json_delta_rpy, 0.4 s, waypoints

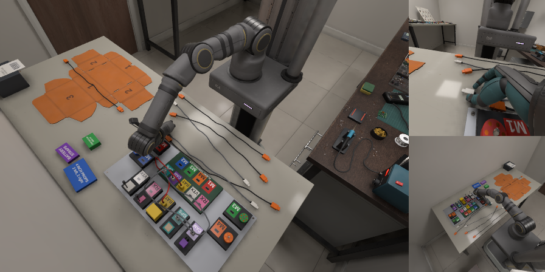R 451 -84 12, -22 -56 -80, -96 28 6, 9, tips 14 24 104, 13 55 105, 5 37 62. Base. Camera 747 357 696, -45 -36 -82, -67 74 5

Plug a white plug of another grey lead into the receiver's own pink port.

{"arm": {"position": {"x": -0.4, "y": -1.7, "z": -5.2}, "rotation": {"roll": 0.0, "pitch": -0.1, "yaw": 0.1}, "grip": 0.05, "thumb": {"thumb_x": -1.0, "thumb_y": 4.1, "thumb_z": -0.3}, "index": {"index_x": 0.0, "index_y": -3.0, "index_z": 0.0}, "middle": {"middle_x": -0.1, "middle_y": 0.0, "middle_z": -0.5}}}
